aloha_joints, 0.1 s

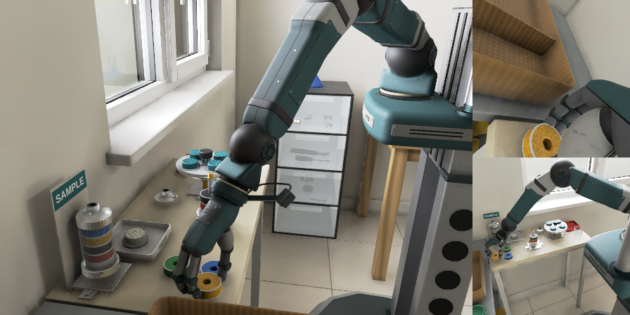R joints -56 60 80 3 0, 431 573 863, 0 0 -100, 56 83 0, 41, tips 15 18 124, 21 74 125, 4 74 125. Torso joints 701. Base. Camera 281 1068 1281, 19 -91 -36, -98 -21 1
[-0.974, 1.054, 1.393, 0.049, 0.000, 0.43, 0.015, 0.018, 0.124, 0.021, 0.074, 0.125, 0.004, 0.074, 0.125, 0.701, 0.000, 0.000, 0.000]

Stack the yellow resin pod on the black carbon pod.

[-0.951, 0.933, 1.496, 0.067, -0.005, 0.27, 0.016, 0.031, 0.122, 0.020, 0.064, 0.123, 0.004, 0.069, 0.124, 0.701, 0.000, 0.000, 0.000]
